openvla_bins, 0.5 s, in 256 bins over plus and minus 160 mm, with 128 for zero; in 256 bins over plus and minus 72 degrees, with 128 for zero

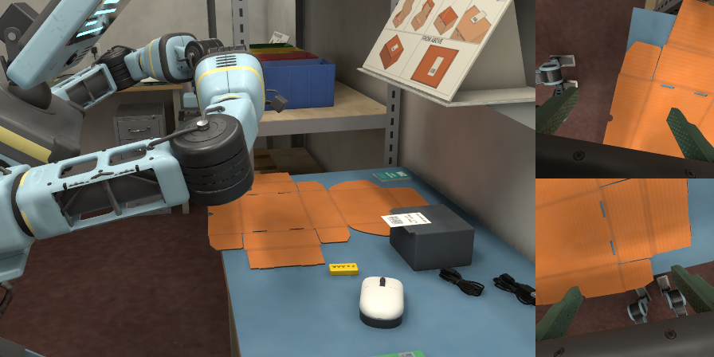R -47 -12 1053, 11 91 40, 10 39 -92, 110. L -135 -82 1289, 3 95 32, 99 -6 8, 110. Base. Camera 474, -3 -95 -32

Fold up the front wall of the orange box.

134 126 125 123 129 122 255 128 128 128 128 128 128 255 128 128 128
